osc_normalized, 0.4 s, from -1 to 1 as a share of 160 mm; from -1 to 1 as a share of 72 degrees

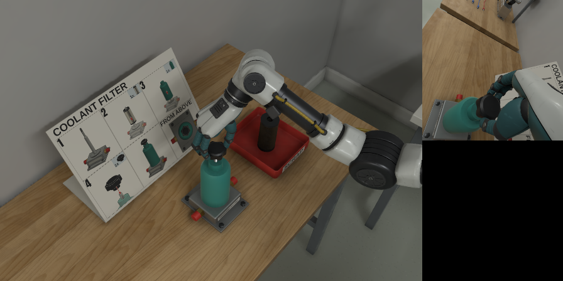R 654 -277 1094, 0 0 -100, 72 70 0, 37, tips 15 22 124, 24 75 125, 7 74 125, -10 43 56, -22 42 51. Base. Camera 494 368 1945, 16 -61 -78, -96 -26 0

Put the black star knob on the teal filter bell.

[-0.004, 0.000, -0.057, 0.000, 0.000, 0.000, 0.54, 0.000, 0.000, 0.000, 0.000, 0.000, 0.000, 0.000, 0.000, 0.000, 0.000, 0.000, 0.000, 0.000, 0.000, 0.000, 0.000, 0.000, 0.000]
